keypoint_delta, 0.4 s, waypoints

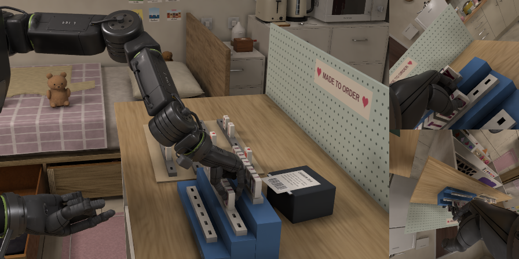R -134 400 650, 96 -26 13, 10 71 70, 29, tips 12 11 104, 12 68 105, 5 37 62, -9 34 56, -18 33 50. L 78 526 917, 13 99 4, -98 14 -16, 7, tips 13 -28 104, 20 -48 105, 5 -47 105, -8 -36 47, -19 -35 43. Base. Camera 627, 0 38 92, 100 -1 0

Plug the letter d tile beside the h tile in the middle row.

R505501499499498498500505504t500500500i500500500m500500499r500500500l500500500 L503496500504500503491502501t508455467i494525486m498525484r500500500l500500500 B500500500
